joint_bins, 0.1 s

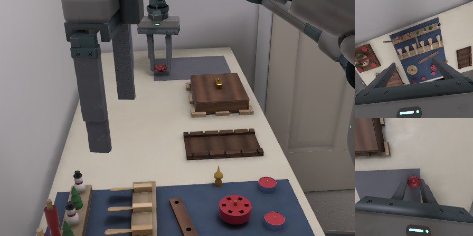R joints 117 49 -112 81 107 -92 -60, 661 -405 30, 0 0 -100, 100 -1 0, 42. L joints 151 37 -138 63 132 -107 13, 583 431 303, 0 0 -100, 0 -100 0, 128. Torso joints 392. Base. Camera 438 910 563, 11 -87 -48, -99 -12 -3

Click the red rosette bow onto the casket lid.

134 127 129 130 131 123 129 63 128 128 128 128 128 128 128 255 128 128 128 128
